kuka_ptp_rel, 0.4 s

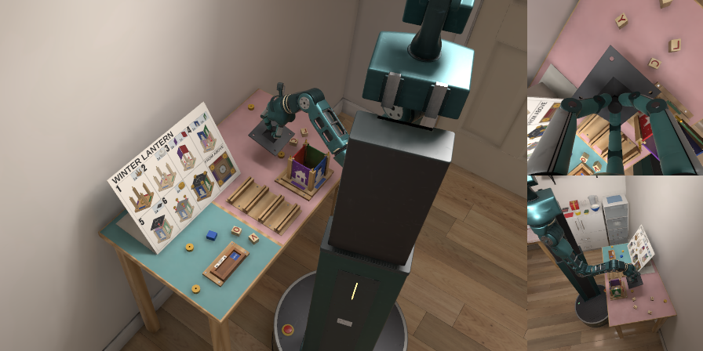R joints -56 7 110 20 -65 150, 302 391 163, 14 24 -96, -10 -96 -26, 15, tips 0 -15 152, 13 8 152, -15 9 152. Torso joints 760. Base. Camera -913 44 1469, 60 19 -78, 31 -95 1

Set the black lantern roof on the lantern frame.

PTP_REL {A1 1.40, A2 -1.30, A3 14.94, A4 -2.22, A5 -22.19, A6 7.51}
GRIP(0.1)
